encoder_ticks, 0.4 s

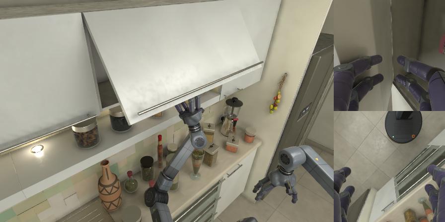R joints 15 140 18 107 -32 102 115, 379 -233 1384, 0 0 -100, 0 100 0, 151, tips 22 -87 176, 22 87 176, -22 87 176, -22 -87 176. L joints 85 25 -34 89 -66 -51 49, 571 249 1856, 27 34 90, 58 68 -44, 28, tips 22 24 176, 22 -24 176, -22 -21 176, -22 24 176. Torso joints 654. Camera -323 256 2303, 84 6 -54, 8 -100 1
2217,3639,2252,3266,1688,3203,3357,151,22,-87,176,22,87,176,-22,87,176,-22,-87,176,3016,2331,1657,3064,1295,1472,2601,28,22,24,176,22,-24,176,-22,-21,176,-22,24,176,654

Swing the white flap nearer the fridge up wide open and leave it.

2222,3635,2250,3268,1686,3205,3358,151,22,-87,176,22,87,176,-22,87,176,-22,-87,176,3103,2241,1645,3057,1352,1437,2455,29,22,24,176,22,-24,176,-22,-28,177,-22,24,176,654
